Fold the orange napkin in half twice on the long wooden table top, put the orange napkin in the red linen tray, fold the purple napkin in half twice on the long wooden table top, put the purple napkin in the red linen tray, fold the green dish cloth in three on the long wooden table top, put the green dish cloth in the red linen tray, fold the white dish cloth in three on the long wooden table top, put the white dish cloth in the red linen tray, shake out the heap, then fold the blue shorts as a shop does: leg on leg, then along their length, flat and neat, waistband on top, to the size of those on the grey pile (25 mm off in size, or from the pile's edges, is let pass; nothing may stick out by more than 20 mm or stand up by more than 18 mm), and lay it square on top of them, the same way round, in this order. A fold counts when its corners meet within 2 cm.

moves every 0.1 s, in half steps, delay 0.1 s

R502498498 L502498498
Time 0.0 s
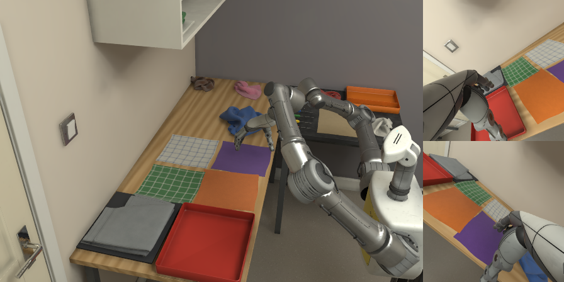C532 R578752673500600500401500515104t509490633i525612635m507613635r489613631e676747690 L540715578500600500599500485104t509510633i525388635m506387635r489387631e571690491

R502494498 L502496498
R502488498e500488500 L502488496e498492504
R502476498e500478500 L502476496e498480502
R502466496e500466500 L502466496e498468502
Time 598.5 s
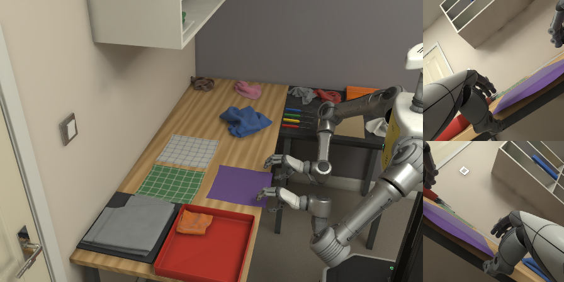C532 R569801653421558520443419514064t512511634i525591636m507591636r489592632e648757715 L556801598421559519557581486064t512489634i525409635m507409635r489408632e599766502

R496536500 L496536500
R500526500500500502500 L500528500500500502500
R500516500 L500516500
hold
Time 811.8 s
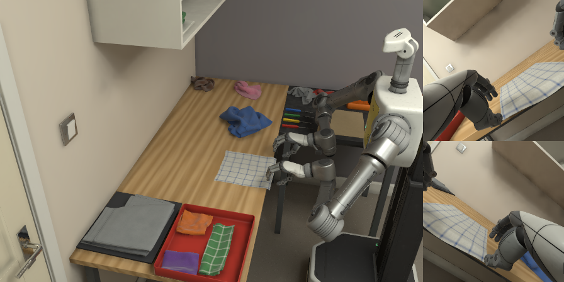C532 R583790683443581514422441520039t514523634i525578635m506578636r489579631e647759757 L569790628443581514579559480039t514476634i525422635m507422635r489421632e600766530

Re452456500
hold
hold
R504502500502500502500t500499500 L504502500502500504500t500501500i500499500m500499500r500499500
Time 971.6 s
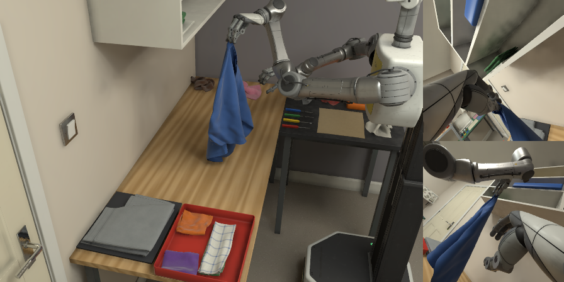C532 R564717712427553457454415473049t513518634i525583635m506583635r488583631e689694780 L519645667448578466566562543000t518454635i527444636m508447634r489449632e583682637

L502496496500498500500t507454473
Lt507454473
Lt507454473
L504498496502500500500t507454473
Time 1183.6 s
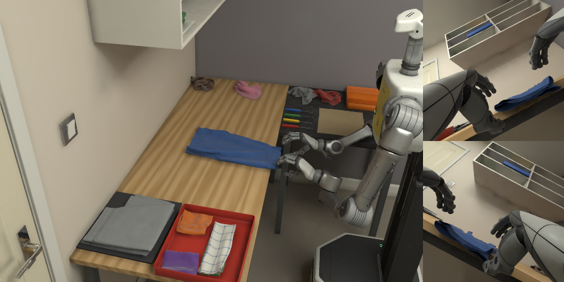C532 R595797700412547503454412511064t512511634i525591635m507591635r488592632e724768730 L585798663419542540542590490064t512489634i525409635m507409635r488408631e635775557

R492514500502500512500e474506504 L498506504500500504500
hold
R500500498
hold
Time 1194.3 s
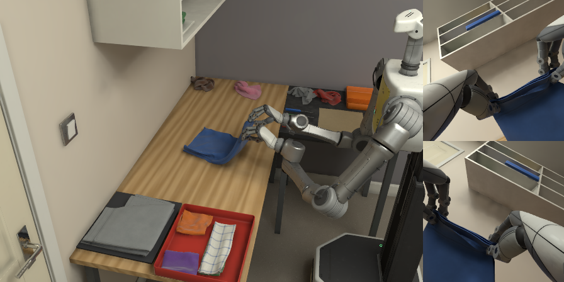C532 R547754698409542504459409511000t517539635i526554636m507556638r489552632e684781698 L537754661418542540541591490000t517459635i526444636m509441637r489449632e609760554

R488484504502500510500t506544475 L486482504502500508500t506455474
R494488502t506544475 L494488502502500506500t506455474
Rt506544475 Lt506455474
R502496498t506544475 Lt506455474
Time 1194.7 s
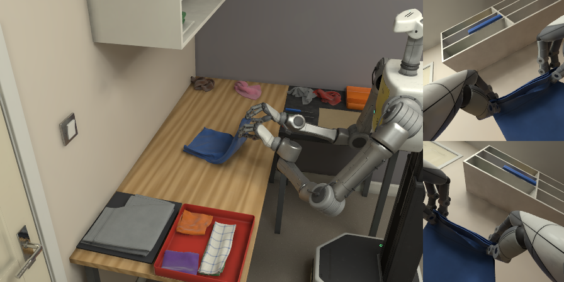C532 R544751698407537504463407510000t517539634i526555636m507556638r489552632e682780703 L535751662417537540537592491000t517458635i526444636m509441637r489449632e607759555

Rt506544475 Lt506455474
Rt506544475 L502498498t506455474
Rt506544475 Lt506455474
Rt506544475 Lt506455474
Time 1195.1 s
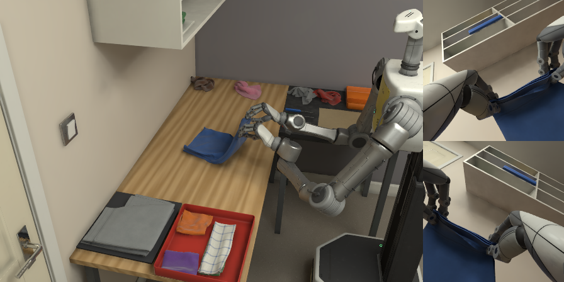C532 R544751698407537504464407510000t517539634i526555636m507556638r489552632e682780703 L535751662417537541537592491000t517458635i526444636m509441637r489449632e607759555

Rt506544475 Lt506455474
Rt506544475 Lt506455474
Rt506544475 Lt506455474
Rt506544475 Lt506455474
Rt506544475 Lt506455474
Rt506544475 Lt506455474
Rt506544475e494496522 Lt506455474
Rt506544475 Lt506455474
R500500502502500500500t506544475e492490542 Lt506455474
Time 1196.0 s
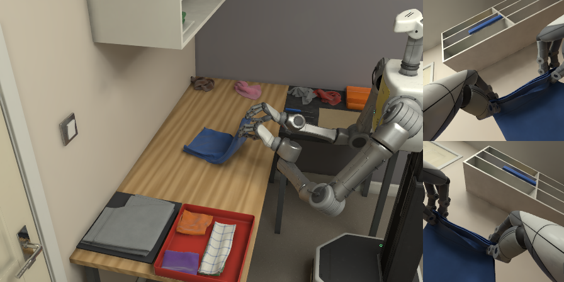C532 R544751698407537504463407510000t517539634i526554636m507556638r489552632e682780705 L535751662417537541537592491000t517458635i526444636m509441637r489449632e607759555

Rt506544475e490484562 Lt506455474
Rt506544475e488478576 Lt506455474
Rt506544475e482470586 Lt506455474
R502498498t506544475e477460594 Lt506455474
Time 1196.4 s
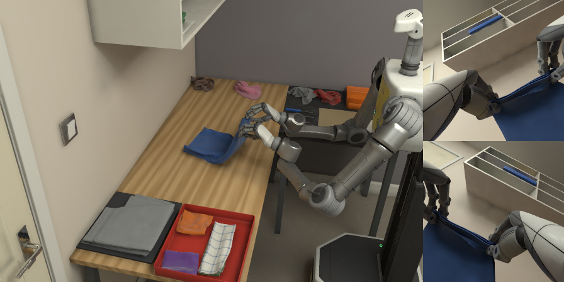C532 R544751698407537504464407509000t517539634i526554636m507556638r489552632e680775720 L535751662417537541537592491000t517458635i526444636m509441637r489449632e607759555

Rt506544475e478464574 Lt506455474
R502498500t506544475 Lt506455474
Rt506544475 Lt506455474
Rt506544475 Lt506455474
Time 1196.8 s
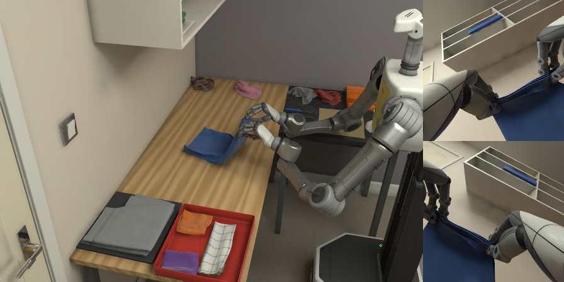C532 R544751699407537504464407509000t517539634i526554636m507556638r489552632e678771729 L535751662417537540537592491000t517458635i526444636m509441637r489449632e607759555

Rt506544475 Lt506455474
Rt506544475 Lt506455474
Rt506544475 Lt506455474
R500496498t506544475 L500494498t506455474
R492484498t506544475 L492484498t506455474
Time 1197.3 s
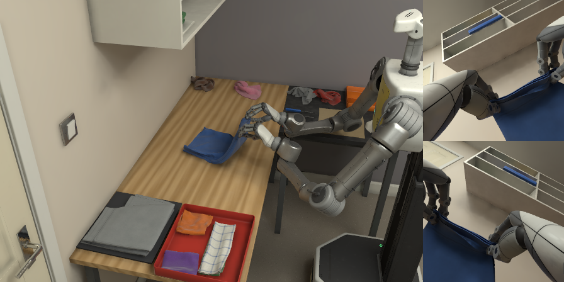C532 R544751698407537504464407509000t517539634i526554636m507556638r489552632e678771729 L535751662417537540537592491000t517458635i526444636m509441637r489449632e607759555

R482470498498500498500t506544475 L482470498500500498500t506455474
R472454498498500496500t506544475e462496486 L470454498500500496500t506455474
R464440498500500494500t506544475e446488496 L462440496498500496500t506455474
R456428498500500494500t506544475e432474508 L456428496498500494500t506455474e460464504
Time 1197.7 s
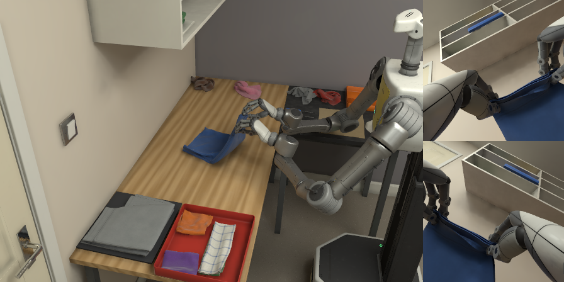C532 R538743698408539503461408510000t517539634i526554636m507556638r489552632e670770727 L528743662417540540539592490000t517459635i526444636m509441637r489449632e603756555

R454422496498502494500t506544475e422462518 L454422496498500494500t506455474e456458506
R454418496498502494500t506544475e418452526 L454418496498500494500t506455474e456456506
R454416496500500494500t506544475e418446528 L454418496498500494500t506455474e456454508
R454416496500500494500t506544476e420440524 L454416494498500494500t506455474e456448508
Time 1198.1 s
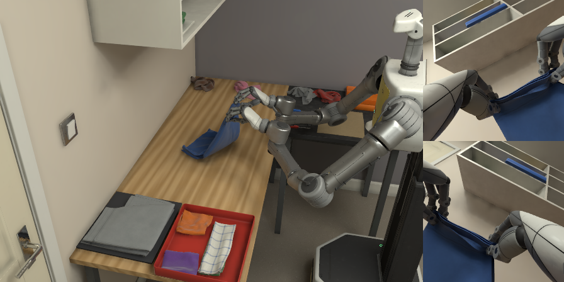C532 R527727698410544502457410511000t517539634i526554636m507556638r489552632e654761733 L518727662420544540544589489000t517459635i526444636m509441637r489449632e594747557

R456414496498502492500t506544476e420436520 L454416494498500494500t506455474e456444508
R456414492498502492500t506545475e420430516 L454414492498500492500t506455474e456440506
R456414492498500490500t506545475 L454414492498500490500t506455474e454434506
R454412492498500490500t506545475 L454414492498500490500t506455474e456428506
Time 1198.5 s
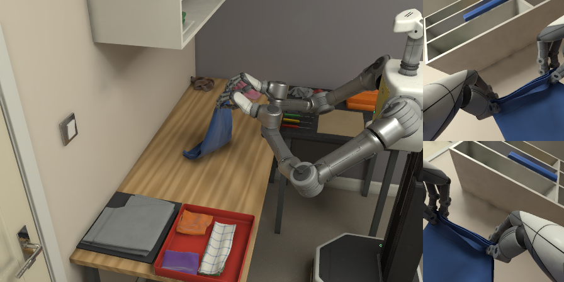C532 R517710697413549502451414512000t517539634i526554636m507556637r489552632e638746737 L507710661423550539549586487000t517459635i526444636m509441637r489449632e584734558

R456412494498500490500t506545475 L456414490498498490500t506455474e460428506
R460410492498500490500t506545475 L458412490498498490500t506455474e462424508
R466410492498502490500t506545476 L464412490498500490500t506455474e464422510
R472406494498502490500t506545476 L472408492496500490500t506455474e468418506
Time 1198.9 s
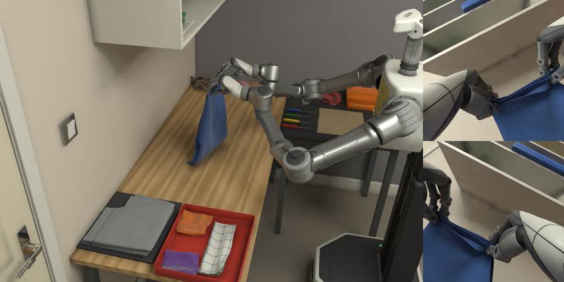C532 R507693695417556501445418514000t517539635i526554636m507556637r489552632e624730737 L498693659427556538556582486000t517459635i526444636m509441637r489449632e576718559

R480406496498500490500t506545475 L480408492496500490500t506455474e472420508
R488410496498500492500t506545475 L486412494498500492500t506455474e478428510
R494420498498502492500t506545475 L492422496498500492500t506455474e484436508
R496436498498502494500t506545475 L496438494t506455474e488450508
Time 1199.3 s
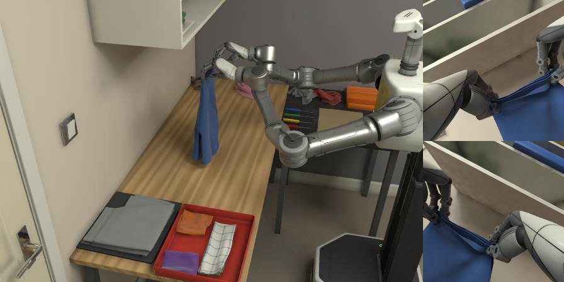C532 R503675694421562500439422515000t517539635i526554636m507556637r489552632e616714737 L494676658431562537561578484000t517459635i526444636m509441637r489449632e571702560

R500454498498500496500t506545475 L500456496500498496500t506455474
R502474500t506545475 L500476498t506455474
Rt506545475 Lt506455474
Rt506545475 Lt506455474
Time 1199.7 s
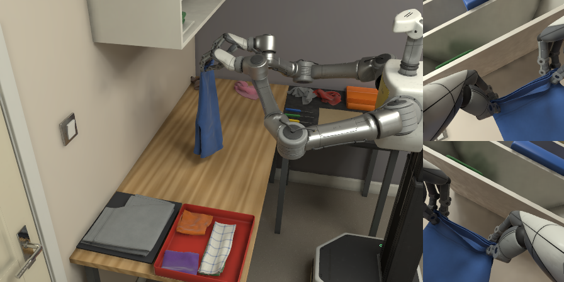C532 R503670694423563500437424516000t517539635i526554636m507556637r489552632e614709737 L493670658432563537563576485000t517459635i526444636m509442637r489449632e571698561

Rt506545475 Lt506455474
R504496498t506545475 Lt506455474
Rt506545475 Lt506455474
Rt506545475 Lt506455474
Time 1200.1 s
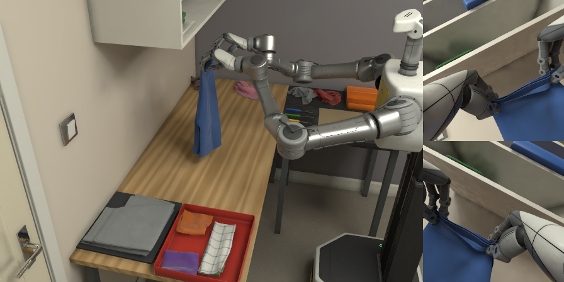C532 R503670694423563500438423516000t517539635i526554636m507556637r489552632e614709736 L493670658432563537563577485000t517459635i526444636m509442637r489449632e571698561

Rt506545475 Lt506455474
Rt506545475 Lt506455474
Rt506545475 Lt506455474
Rt506545475 Lt506455474
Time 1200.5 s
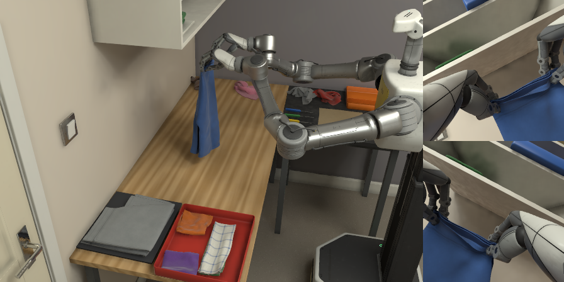C532 R503670694422563500438423516000t517539635i526554636m507556637r489552632e614709736 L493670658432563537563577485000t517459635i526444636m509442637r489449632e571698561

Rt506545475 Lt506455474
Rt506545475 Lt506455474
Rt506545475 Lt506455474
Rt506545475 Lt506455474
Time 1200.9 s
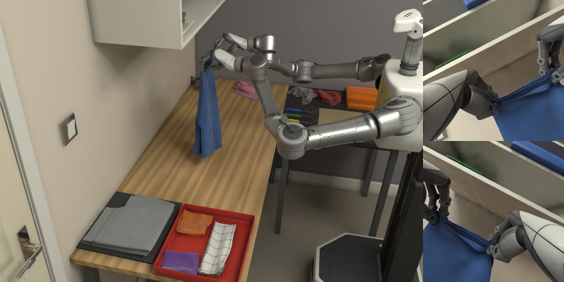C532 R503670694422563500438423516000t517539635i526554636m507556637r489552632e614709736 L493670658432563537563577485000t517459635i526444636m509442637r489449632e571698561

Rt506545475 Lt506455474
Rt506545475 Lt506455474
Rt506545475 Lt506455474
Rt506545475 Lt506455474
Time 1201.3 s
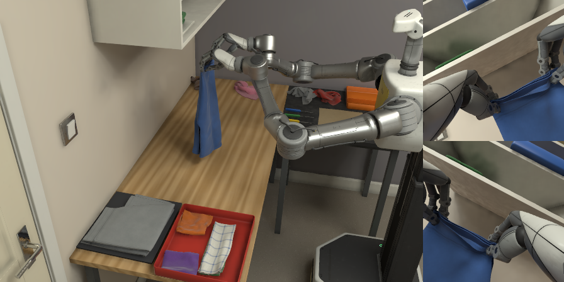C532 R503670694422563500438423516000t517539635i526554636m507556637r489552632e614709736 L493670658432563537563577485000t517459635i526444636m509442637r489449632e571698561

Rt506545475 Lt506455474
Rt506545475 Lt506455474
Rt506545475 Lt506455474
Rt506545475 Lt506455474
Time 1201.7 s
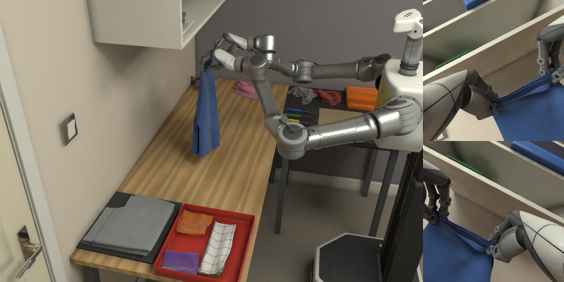C532 R503670694422563500438423516000t517539635i526554636m507556637r489552632e614709736 L493670658432563537563577485000t517459635i526444636m509442637r489449632e571698561

Rt506545475 Lt506455474
Rt506545475 Lt506455474
Rt506545475 Lt506455474
Rt506545475 Lt506455474
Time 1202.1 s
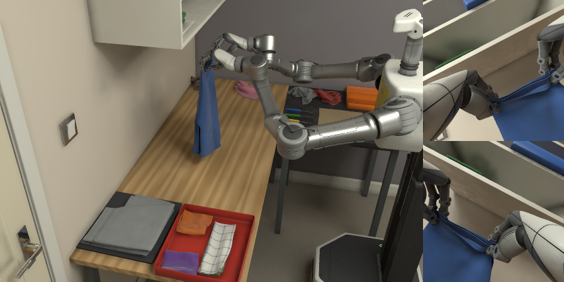C532 R503670694422563500438423516000t517539635i526554636m507556637r489552632e614709736 L493670658432563537563577485000t517459635i526444636m509442637r489449632e571698561

Rt506545475 Lt506455474
Rt506545475 Lt506455474
Rt506545475 Lt506455474
Rt506545475 Lt506455474
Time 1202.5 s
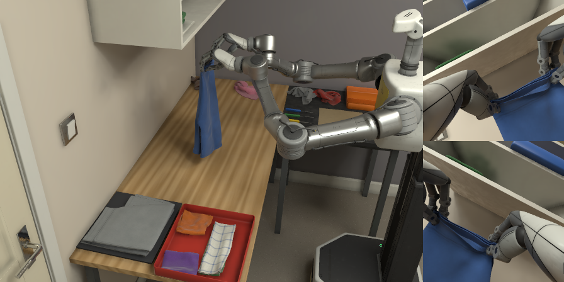C532 R503670694422563500438423516000t517539635i526554636m507556637r489552632e614709736 L493670658432563537563577485000t517459635i526444636m509442637r489449632e571698561

Rt506545475 Lt506455474 B499504500
Rt506545475 Lt506455474 B497516499
Rt506545475 L504496494t506455474 B495532497
Rt506545475 Lt506455474 B493544497
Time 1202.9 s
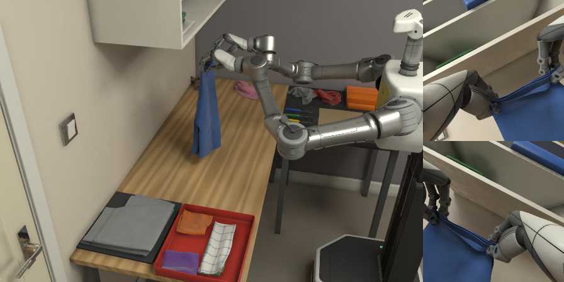C532 R503670691422563500438424517000t517539635i526554636m507556637r489552632e614709730 L493670654432563537562577484000t517459635i526444636m509442637r489449632e570698554

Rt506545475 Lt506455474 B493548497
Rt506545475 L502498490500502500500t506455474 B493543498
Rt506545475 Lt506455474 B495531498
Rt506545475 Lt506455474
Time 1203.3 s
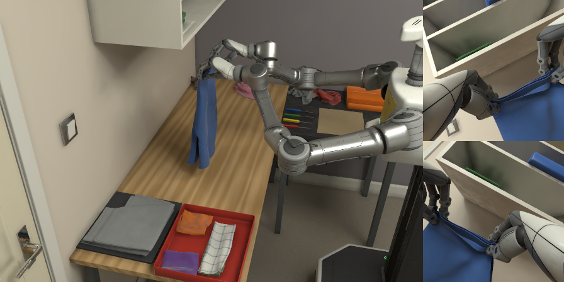C532 R501669669423563501438423516000t517539635i526554636m507556637r489552632e613709713 L491670633432563538562577484000t517459635i526444636m509442637r489449632e568698537

Rt506545475 Lt506455474
Rt506545475 Lt506455474
Rt506545475 L504496500t506455474
Rt506545475 Lt506455474
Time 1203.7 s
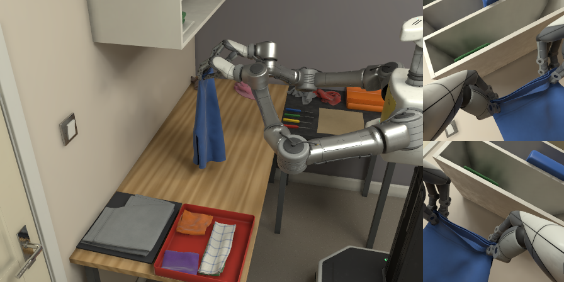C532 R502670673422563500438424517000t517539635i526554636m507556637r489552632e613709713 L492670637432563538562576483000t517459635i526444636m509442637r489449632e568698537

Rt506545475 Lt506455474
Rt506545475 Lt506455474
Rt506545475 Lt506455474
Rt506545475 Lt506455474
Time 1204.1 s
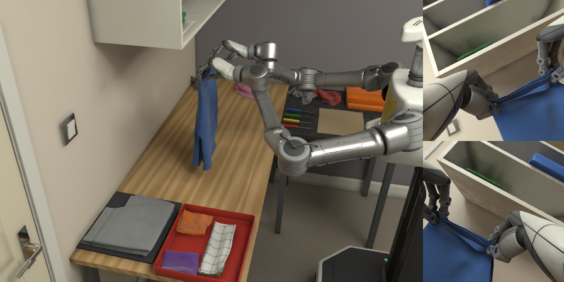C532 R502670671423563501438423516000t517539635i526554636m507556637r489552632e613709712 L492670635432563538562577483000t517459635i526444636m509442637r489449632e568698537

Rt506545475 Lt506455474
Rt506545475 Lt506455474
Rt506545475 Lt506455474
Rt506545475 Lt506455474
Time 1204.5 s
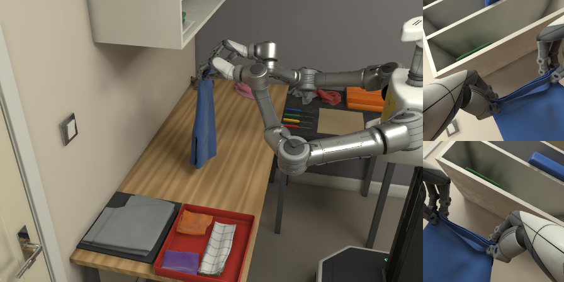C532 R502670671422563501438423516000t517539635i526554636m507556637r489552632e613709713 L492670635432563538562576483000t517459635i526444636m509442637r489449632e568698537

Rt506545475 Lt506455474
Rt506545475 Lt506455474
Rt506545475 Lt506455474
Rt506545475 Lt506455474
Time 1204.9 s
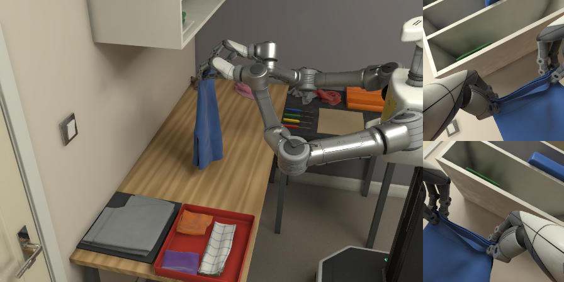C532 R502670671422563501438423516000t517539635i526554636m507556637r489552632e613709713 L492670635432563538562576483000t517459635i526444636m509442637r489449632e568698537

Rt506545475 Lt506455474
Rt506545475 Lt506455474
Rt506545475 Lt506455474
Rt506545475 Lt506455474
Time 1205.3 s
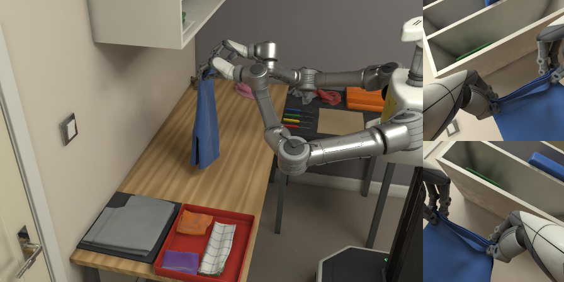C532 R502670671422563501438423516000t517539635i526554636m507556637r489552632e613709713 L492670635432563538562576483000t517459635i526444636m509442637r489449632e568698537

Rt506545475 Lt506455474
Rt506545475 Lt506455474
Rt506545475 Lt506455474
Rt506545475 Lt506455474
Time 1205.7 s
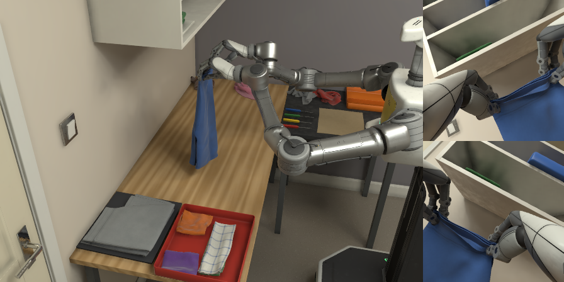C532 R502670671422563501438423516000t517539635i526554636m507556637r489552632e613709713 L492670635432563538562576483000t517459635i526444636m509442637r489449632e568698537

Rt506545475 Lt506455474
Rt506545475 Lt506455474
Rt506545475 Lt506455474
Rt506545475 Lt506455474
